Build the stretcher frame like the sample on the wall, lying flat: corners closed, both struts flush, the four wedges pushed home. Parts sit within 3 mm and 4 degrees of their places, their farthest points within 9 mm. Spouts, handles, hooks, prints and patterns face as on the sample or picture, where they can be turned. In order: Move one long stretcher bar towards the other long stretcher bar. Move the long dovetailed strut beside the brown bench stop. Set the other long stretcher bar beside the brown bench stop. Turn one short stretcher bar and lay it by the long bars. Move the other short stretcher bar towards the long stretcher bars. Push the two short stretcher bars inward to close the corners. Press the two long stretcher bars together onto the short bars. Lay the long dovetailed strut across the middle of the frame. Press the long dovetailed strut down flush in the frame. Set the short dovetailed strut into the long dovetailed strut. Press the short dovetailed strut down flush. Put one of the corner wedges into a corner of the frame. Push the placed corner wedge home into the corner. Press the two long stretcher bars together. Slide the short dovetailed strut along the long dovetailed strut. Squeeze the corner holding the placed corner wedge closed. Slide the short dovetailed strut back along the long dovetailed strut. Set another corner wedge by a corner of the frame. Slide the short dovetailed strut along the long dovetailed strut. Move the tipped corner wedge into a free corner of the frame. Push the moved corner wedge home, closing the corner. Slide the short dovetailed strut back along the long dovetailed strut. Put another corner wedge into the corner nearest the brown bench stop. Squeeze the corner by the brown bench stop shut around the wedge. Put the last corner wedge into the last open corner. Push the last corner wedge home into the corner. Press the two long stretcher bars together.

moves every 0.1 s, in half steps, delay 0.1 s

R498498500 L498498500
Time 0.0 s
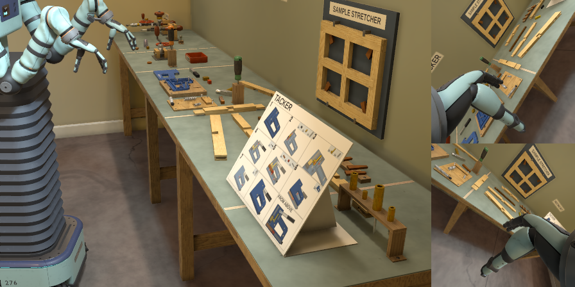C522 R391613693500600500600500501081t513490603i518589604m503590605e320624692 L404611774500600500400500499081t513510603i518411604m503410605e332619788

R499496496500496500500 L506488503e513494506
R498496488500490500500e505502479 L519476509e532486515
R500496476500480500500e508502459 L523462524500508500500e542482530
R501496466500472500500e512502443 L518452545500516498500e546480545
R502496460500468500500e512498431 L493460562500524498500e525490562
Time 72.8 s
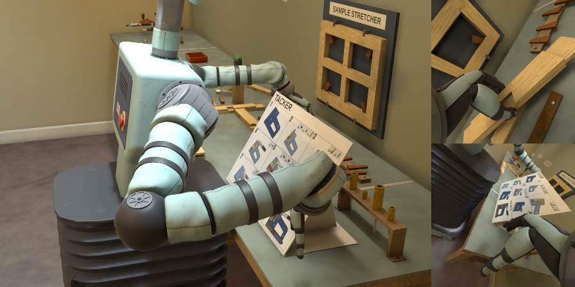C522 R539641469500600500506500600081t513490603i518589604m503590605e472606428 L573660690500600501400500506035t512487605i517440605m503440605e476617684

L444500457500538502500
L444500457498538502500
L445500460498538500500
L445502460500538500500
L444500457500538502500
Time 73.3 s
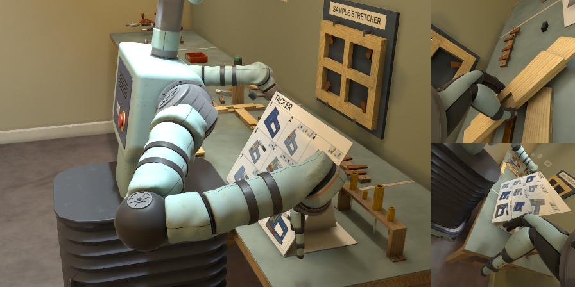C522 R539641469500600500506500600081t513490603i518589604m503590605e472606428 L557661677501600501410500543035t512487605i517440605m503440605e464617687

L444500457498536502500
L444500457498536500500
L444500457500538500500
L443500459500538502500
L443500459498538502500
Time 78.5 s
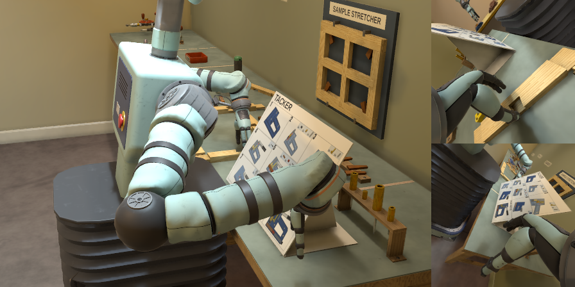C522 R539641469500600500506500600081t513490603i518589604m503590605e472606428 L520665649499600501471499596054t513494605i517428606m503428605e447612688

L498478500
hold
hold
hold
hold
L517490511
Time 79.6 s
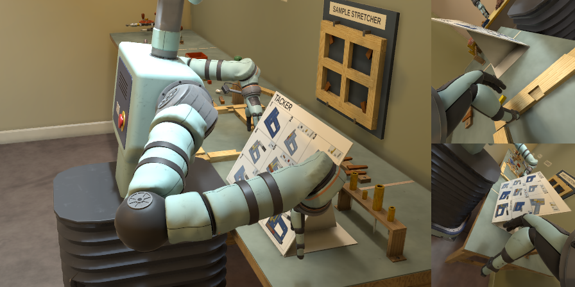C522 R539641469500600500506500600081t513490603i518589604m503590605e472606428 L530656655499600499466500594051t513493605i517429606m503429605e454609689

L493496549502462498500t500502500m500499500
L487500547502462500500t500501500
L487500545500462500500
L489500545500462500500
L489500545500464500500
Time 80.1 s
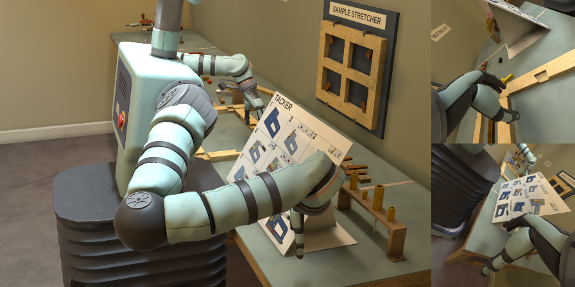C522 R539641469500600500506500600081t513490603i518589604m503590605e472606428 L532655671500600499434500575052t513493604i517429606m503428605e446605690

L487500545502464498500
L488500543502464498500
L487498545500464500500
L487498545500462500500e478486497
L487500545500462500500
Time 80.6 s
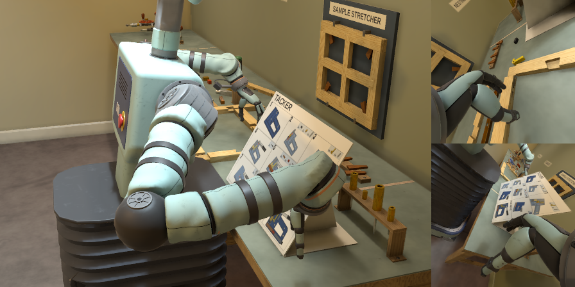C522 R539641469500600500506500600081t513490603i518589604m503590605e472606428 L529655683500600500412500548052t513493604i517429606m503428605e438599689

L487500545500464500500
L487500545502464500500
L489500545502462500500
L488500543500464500500
L488498543500464500500
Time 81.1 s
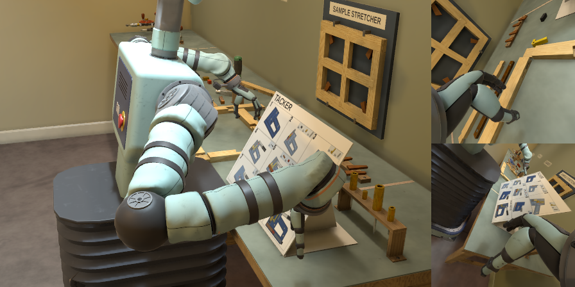C522 R539641469500600500506500600081t513490603i518589604m503590605e472606428 L526656696500600500401500513052t513493604i517429606m503428605e434594689

L487498545502462500500
L487498545502462500500
L487500545500464498500
L489500545500464498500
L489498545502462500500
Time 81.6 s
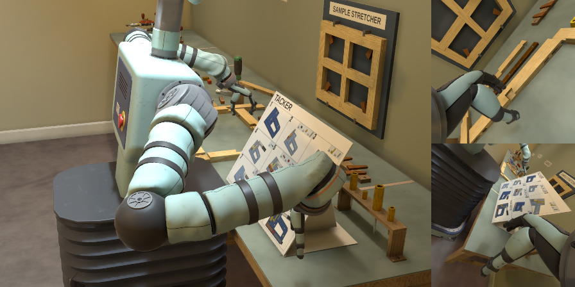C522 R539641469500600500506500600081t513490603i518589604m503590605e472606428 L523657709500600499402500478052t513493604i517429606m503428605e433588689

L487498545502462500500
L487498545500464500500
L487498545500464500500
L487498545502462500500
L487500545502462500500
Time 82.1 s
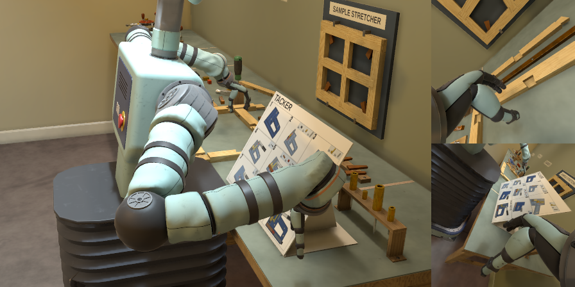C522 R539641469500600500506500600081t513490603i518589604m503590605e472606428 L520657721500600499416500445052t513493604i517429606m503428605e435586689

L490498543500464500500
L487498545500464500500
L487498545500462500500
L489498545502462500500
L489498545502464500500
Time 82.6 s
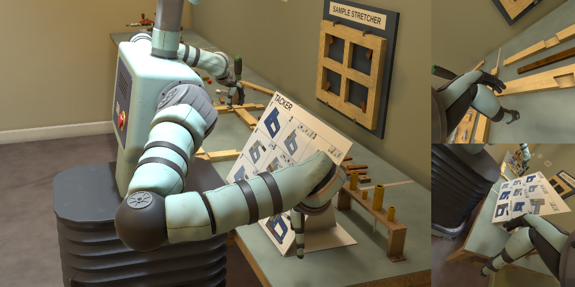C522 R539641469500600500506500600081t513490603i518589604m503590605e472606428 L517658734500600499441499419052t513493604i517429606m503428605e438591690

L488500543500464500500
L488498543502462500500
L487498545502462500500
L487500545500464500500
L490500543500464500500
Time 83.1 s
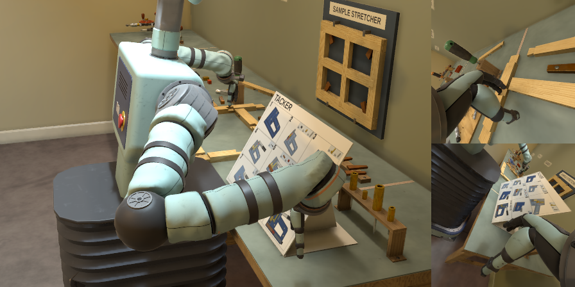C522 R539641469500600500506500600081t513490603i518589604m503590605e472606428 L515658747500600500473500404052t513493604i517429606m503428605e444598691

L490500543502462500500
L487498545502462500500
L487498545502464500500
L490498543502466500500
L490498541502466500500
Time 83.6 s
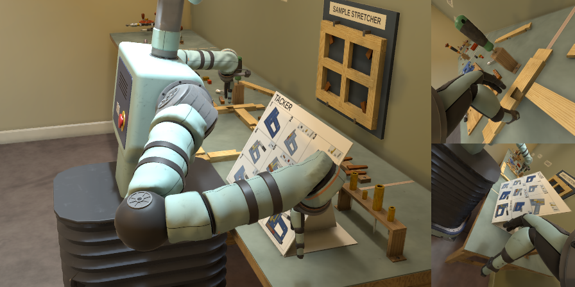C522 R539641469500600500506501600081t513490603i518589604m503590605e472606428 L512659759500600499509499400052t513493604i517428606m503428605e455604690

L491498531502474500500
L493498519502484500500
L495496509502492500500
L498496502
hold
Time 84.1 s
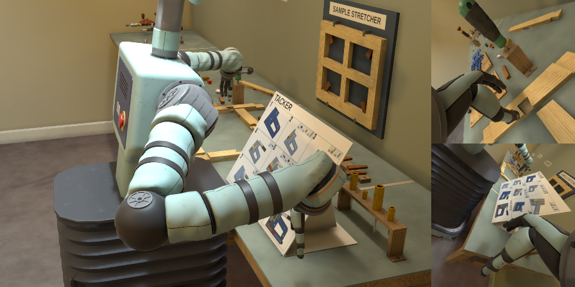C522 R539641469500600500506501600081t513490603i518589604m503590605e472606428 L510659767500600500529500404052t513493604i517428606m503428605e466607689

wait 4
L498496498
hold
hold
L498516498
L496536497
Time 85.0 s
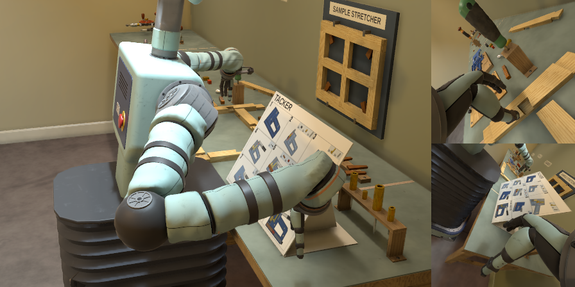C522 R539641469500600500506500600081t513490603i518589604m503590605e472606428 L510660767500600500529500404052t513493604i517428606m503428605e466607689

L496542497
L498538498
L498532498
L498524500
L498512498
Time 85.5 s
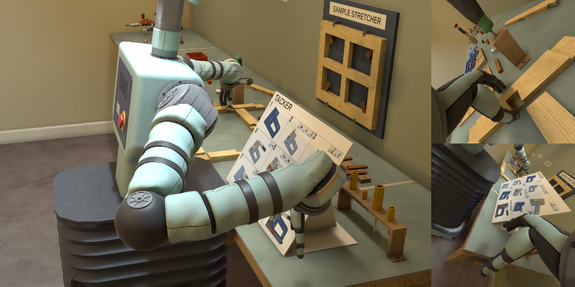C522 R539641469500600499506501600081t513490603i518589604m503590605e472606428 L510670767500600500529500404052t513493604i517428606m503428605e469612688

hold
L498498500
Lt500496500i500502500m500503500
Lt500494500i500504500m500505500
Li500504500m500505500
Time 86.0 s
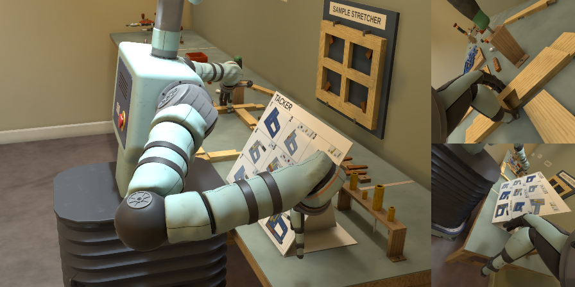C522 R539641469500600500506501600081t513490603i518589604m503590605e472606428 L510673767500600500529500404049t513491604i517429606m503430605e470612687

Lt500495500i500505500m500505500
Lt500496500i500505500m500505500
Lt500496500i500505500m500505500
Lt499500500i500506500m500501500
Li500501500
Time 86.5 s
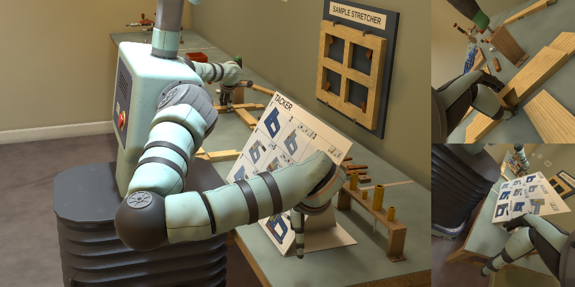C522 R539641469500600500506501600081t513490603i518589604m503590605e472606428 L510673767500600500529500404038t513486604i517436606m503436605e470612687

Lt500490499i500505499m500503499
Lt502480496i500511497m500507498
Lt503474493i500515496m500509497
Lt502476494
Lt502475493i499516496m501510497
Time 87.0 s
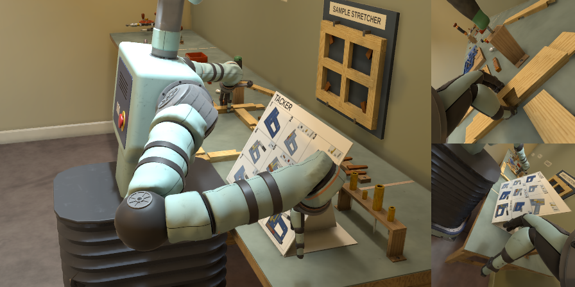C522 R539641469500600499506501600081t513490603i518589604m503590605e472606428 L510673767500600500529500404035t513484604i518438605m503437605e470612687

Lm501509498
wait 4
L498494498
L498484498
L498472498
L498458498
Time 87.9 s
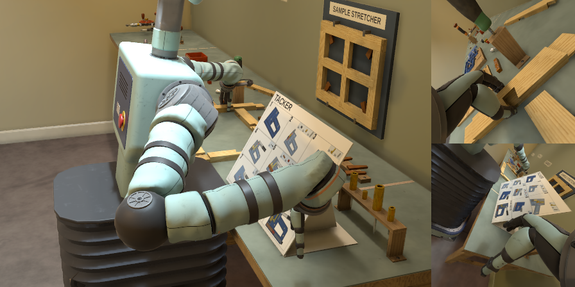C522 R539641469500600499506501600081t513490603i518589604m503590605e472606428 L510671767500600500529500404034t513484604i517438605m504437605e470612687

L498446498498500500500
L498448500
L500458500
L500476498
L498490498
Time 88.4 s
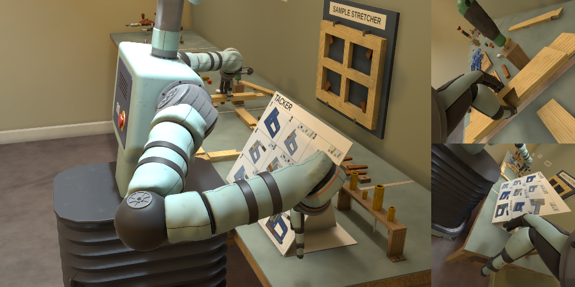C522 R539641469500600500506501600081t513490603i518589604m503590605e472606428 L510659767500600500529500404034t513484604i517438605m504437605e466607689

hold
hold
L483500491
L464502485500500498500
L441504477
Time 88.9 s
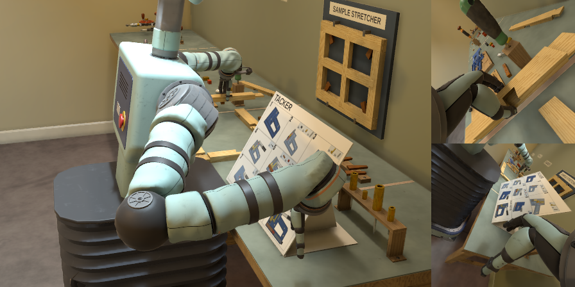C522 R539641469500600500506501600081t513490603i518589604m503590605e472606428 L508660766500600500529500404034t513484604i517438605m504437605e464607690

L426508469500500498500e406468504
L422510466500500498500
L426508465
L444506471498500498500
L462502482
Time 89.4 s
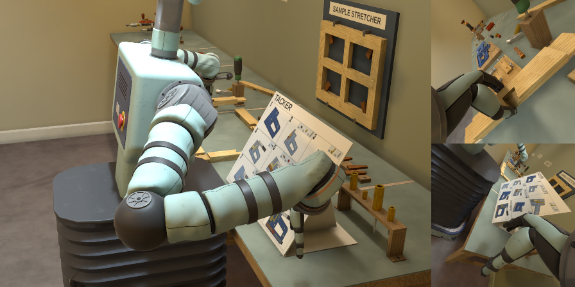C522 R539641469500600500506501600081t513490603i518589604m503590605e472606428 L489663758502600501529500404034t513484604i517438605m504437605e440598690

L481500491
L492498497
hold
hold
hold
hold
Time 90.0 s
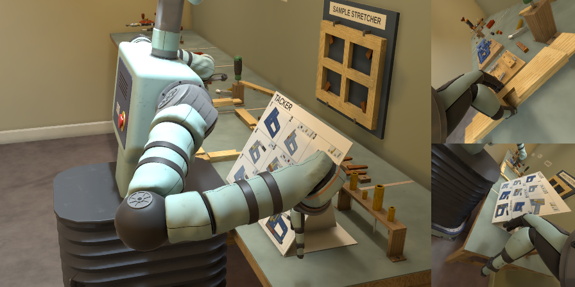C522 R539641469500600499506501600081t513490603i518589604m503590605e472606428 L485664756502600500529499404034t513484604i517438605m504437605e436594689

L498508498
L498522500500500502500
L498528500
L498528500
L498520500
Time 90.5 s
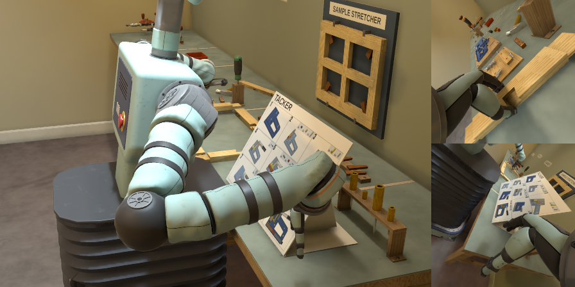C522 R539641469500600499506501600081t513490603i518589604m503590605e472606428 L485669756501600500529499404034t513484604i517438605m504437605e437598689

L498512498
hold
L498498498
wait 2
Lt502481496i500512498m500507499
Lt500494499i500504499m500502499
Lt500501500i500499500m500499500
Lt500501500i500499500m500499500
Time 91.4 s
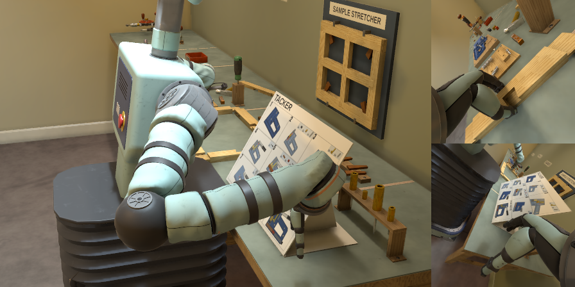C522 R539641469500600499506501600081t513490603i518589604m503590605e472606428 L485672756501600500529499404035t513485604i517437605m504437605e438601689

Lt500501500i500498500m500498500
Lt500502500i500498500m500498500
Lt500506500i500495500m500495500
Lt500508500i500492500m500492500
Lt500506500i500494500m500494500
hold
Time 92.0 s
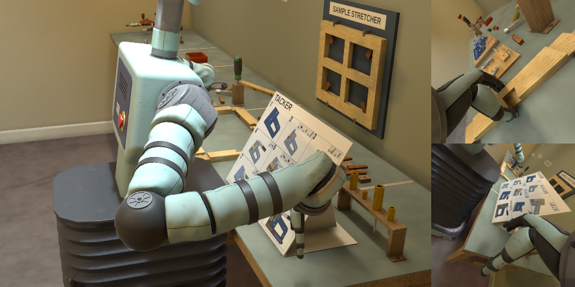C522 R539641469500600500506501600081t513490603i518589604m503590605e472606428 L485672756501600500529499404048t513491605i517431605m504431605e438601689

Lt500501500
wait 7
L498494500
L498482500
L498468498
L498454498
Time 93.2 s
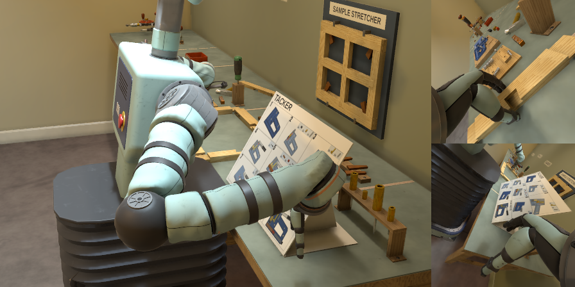C522 R539641469500600499506501600081t513490603i518589604m503590605e472606428 L485671756501600500529499404054t513495605i517428605m504428605e437600689

L498446500
L500450498
L500462498
L498478498
L498490500
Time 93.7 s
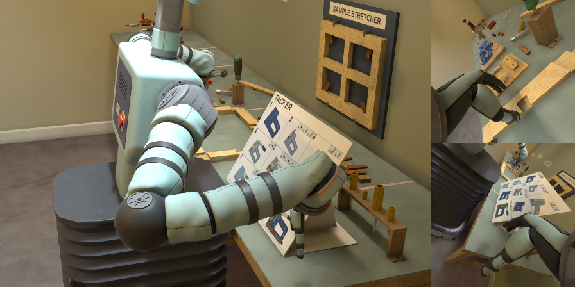C522 R539641469500600500506501600081t513490603i518589604m503590605e472606428 L485659756501600500529500404054t513494605i517428605m504428605e436591689

hold
hold
L512496486500506500500
L527496468500514502500
L544496450499524504500
